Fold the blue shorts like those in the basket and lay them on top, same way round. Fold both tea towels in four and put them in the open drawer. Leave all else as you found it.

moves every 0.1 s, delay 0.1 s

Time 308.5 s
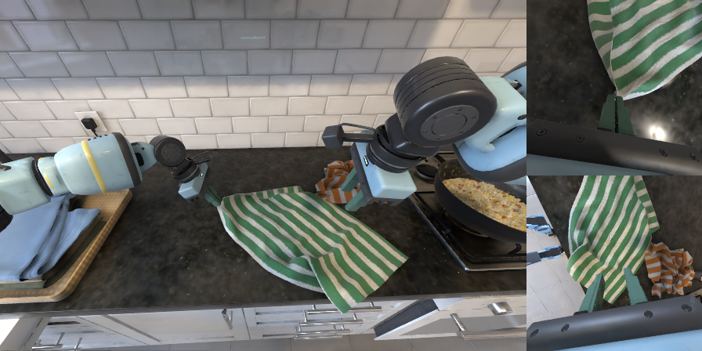C542 R543576318494597523505478597033e618540284 L466617348542591501499501400002e390554293 E500542

R491522534496496499500
R492522533496496500500
R492522534496496500500e482508513
R492521534497496499500
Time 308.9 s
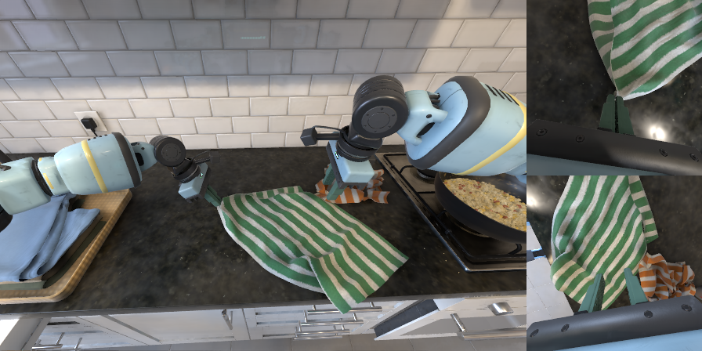C542 R540586333493599515499485599033e610544291 L466617348542591501499501400002e390554293 E500542

R491521534497496499500
R491522534496496499500
R491521534496496499500
R492520534497496500500
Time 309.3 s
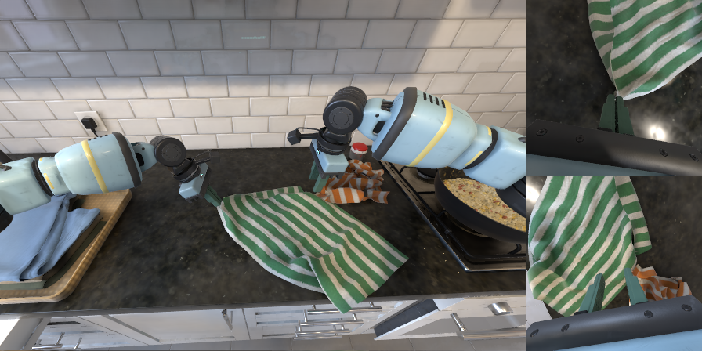C542 R536595348494599508492491599033e598549297 L466617348542591500499501400002e390554293 E500542

R492521534497496500500
R492521534497496499500
R491520533497496499500
R492519531497497499500
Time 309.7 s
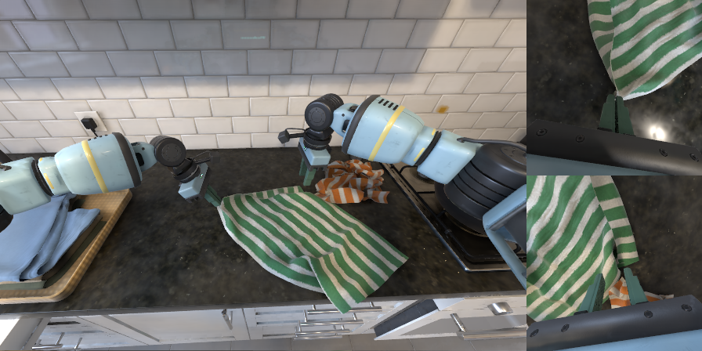C542 R533604363494600502486497599033e582553303 L466617348542591501499501400002e390554293 E500542

R495512521498498499500
R498504508
R500500501
hold
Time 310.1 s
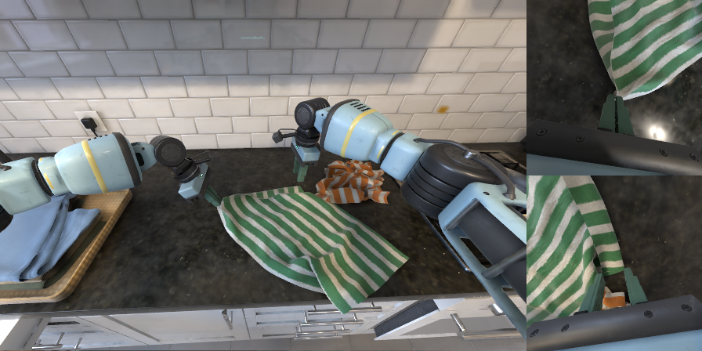C542 R532609370495600499483501599033e574554304 L466617348543590500499501400002e391554293 E500542

hold
hold
R497511501501502499497
R495521501501505499500
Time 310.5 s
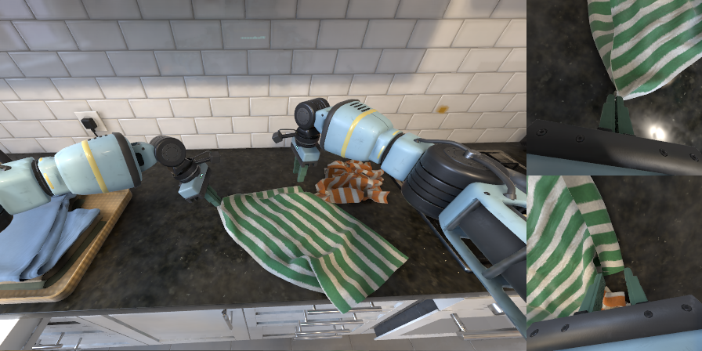C542 R531609370495600499484500599033e573555304 L466617348543590500499501400002e390554293 E500542

R494524500500506498500e492508500
R496519499500505498500e493505500
R496516498501505498500e496506500
R498512497501505498500
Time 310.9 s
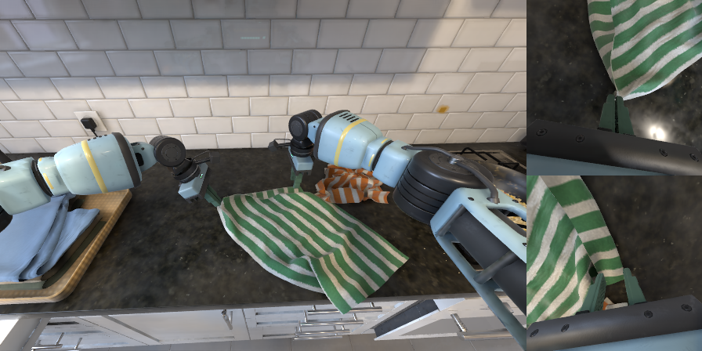C542 R529618370498600500492500600030e571558304 L466617348543591501499501400002e390554293 E500542

R499510493500503499500
R500505490
R500504488
R499503488
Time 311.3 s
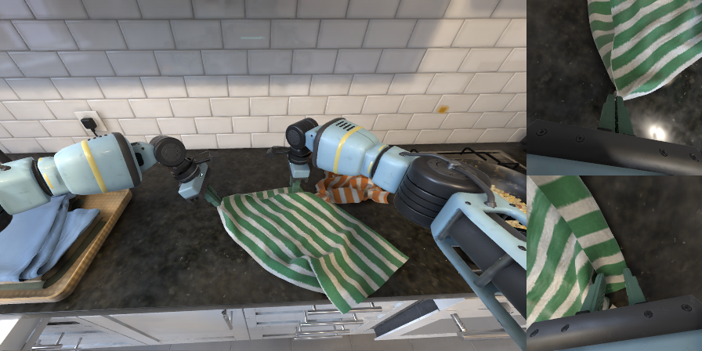C542 R529622366500600501496499600030e574560304 L466617348543590501499501400002e390554293 E500542

R500504493
R500504498
R500504500
R500504500
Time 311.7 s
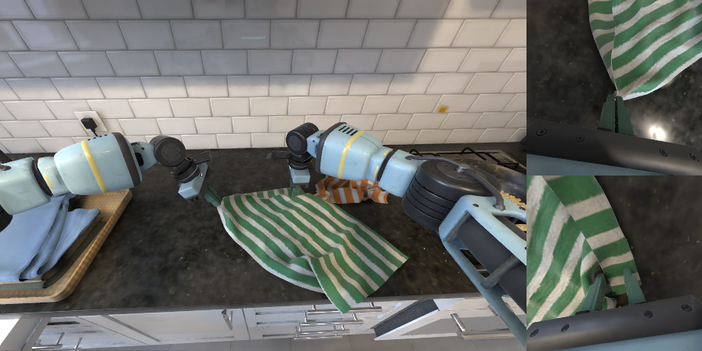C542 R529624364499600501496499600030e576561303 L466617348543591500499501400002e390554293 E500542

R500504500
R500503500
R500503500
hold
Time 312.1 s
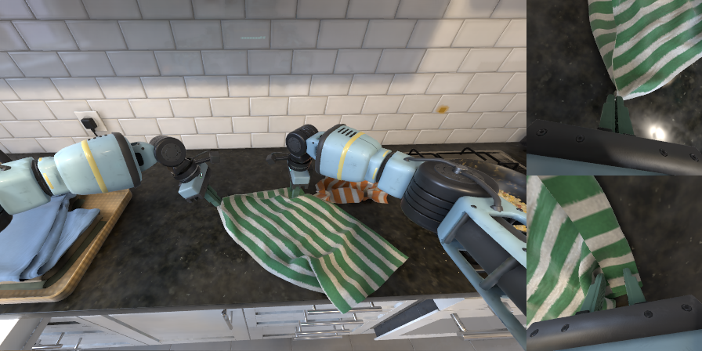C542 R529625364499600501496499600030e576561303 L466617348543591501499501400002e390554293 E500542

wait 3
R500503501500500500495
R500503502500500500490
R500503503499500500490
hold
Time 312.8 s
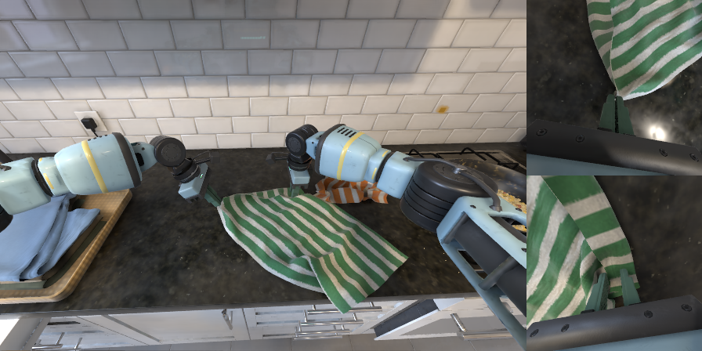C542 R529625365499600500496499600020e575561304 L466617348543591501499501400002e390554293 E500542

R500503502
R500503503500500499493
R500504503
R500504503500500500496
